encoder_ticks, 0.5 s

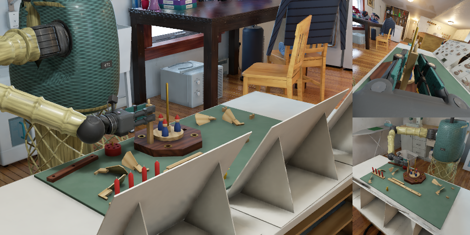R joints 104 72 54 111 13 -50 -118, 643 -232 149, 7 100 -3, 100 -8 0, 26. Torso joints 570. Base. Camera 1743 -1377 702, -61 72 -34, 77 64 -2
3234,2870,2662,3314,2200,1475,705,26,570,0,0,2048

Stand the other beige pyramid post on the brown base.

3251,2883,2651,3304,2174,1460,730,26,570,0,0,2048
